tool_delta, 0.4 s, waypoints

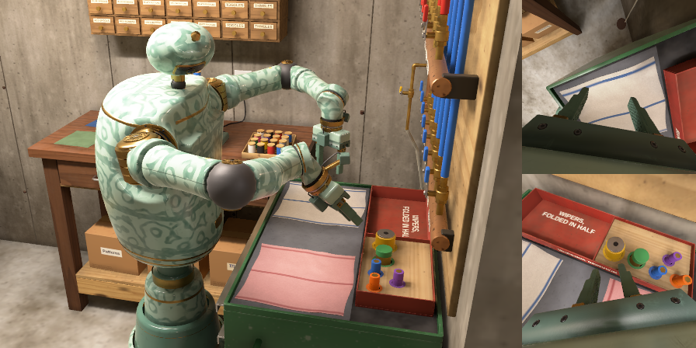R 219 661 1196, 67 74 5, 30 -21 -93, 33. L 205 686 1568, 0 100 0, 65 0 -76, 71. Base. Camera 771, 0 41 91, 100 1 0

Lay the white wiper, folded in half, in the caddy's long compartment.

R501429502521479467505 L501501522500500457490 B500500500
